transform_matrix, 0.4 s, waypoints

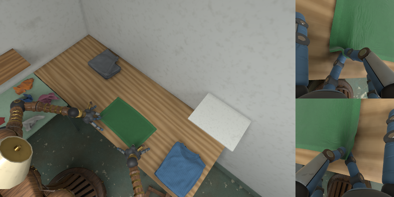R 640 -219 835, 44 38 -82, -61 -54 -58, 0, tips 0 -9 181, 129 0 171, 5 5 182, -124 0 174. L 640 201 836, 50 -28 -82, 72 -40 57, 0, tips 0 11 179, 123 0 175, 0 -6 181, -116 0 177. Base. Camera 303 -539 2520, 41 28 -87, 65 -76 6
right matrix: 0.656 -0.615 0.438 0.640 -0.755 -0.536 0.378 -0.219 0.003 -0.578 -0.816 0.835; gripper: 0.000; thumb: 0.000 -0.009 0.181; index: 0.129 0.000 0.171; middle: 0.005 0.005 0.182; ring: -0.124 0.000 0.174
left matrix: 0.485 0.716 0.502 0.640 0.875 -0.399 -0.275 0.201 0.003 0.573 -0.820 0.836; gripper: 0.000; thumb: 0.000 0.011 0.179; index: 0.123 0.000 0.175; middle: 0.000 -0.006 0.181; ring: -0.116 0.000 0.177
base: 0.000 0.000 0.000

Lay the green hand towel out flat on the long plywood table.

right matrix: 0.657 -0.615 0.437 0.627 -0.754 -0.540 0.374 -0.219 0.006 -0.575 -0.818 0.825; thumb: 0.000 0.028 0.154; index: 0.130 0.000 0.170; middle: 0.000 -0.046 0.141; ring: -0.129 0.000 0.170
left matrix: 0.486 0.718 0.498 0.627 0.874 -0.400 -0.276 0.200 0.001 0.569 -0.822 0.826; thumb: 0.000 -0.021 0.156; index: 0.129 0.000 0.171; middle: 0.000 0.040 0.141
